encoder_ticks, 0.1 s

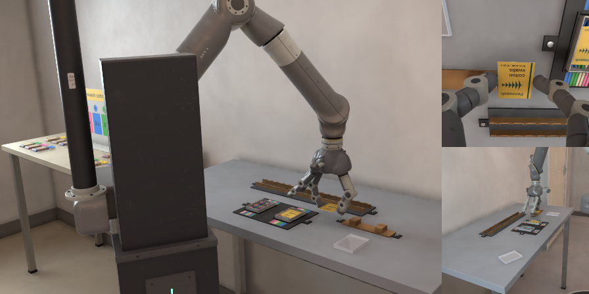R joints 74 38 -19 108 10 45 -147, 69 -519 58, 3 1 -100, 88 47 3, 46, tips 0 -36 176, 30 123 159, 0 34 178, -30 124 157. Torso joints 755. Base. Camera -1118 135 580, 93 -26 -24, -28 -96 -5
2895,2476,1831,3278,2160,2556,375,46,0,-36,176,30,123,159,0,34,178,-30,124,157,755,0,0,2048

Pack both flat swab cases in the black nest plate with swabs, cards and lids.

2835,2450,1818,3334,2185,2528,407,46,0,-35,176,30,125,157,0,34,178,-30,124,157,755,0,0,2048
